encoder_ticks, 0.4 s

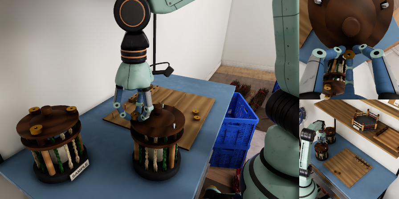R joints -33 2 105 -7 64 -70, 344 216 992, 0 1 -100, -26 97 1, 20, tips 0 -17 145, 15 8 145, -16 11 146. Torso joints 154. Base. Camera 103 558 1258, 44 -77 -47, -87 -50 0
1670,2066,3238,1974,2778,1256,20,0,-17,145,15,8,145,-16,11,146,154,0,0,2048

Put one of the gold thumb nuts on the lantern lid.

1673,2071,3234,1973,2781,1844,5,-1,1,136,-7,-3,132,8,-8,129,154,0,0,2048
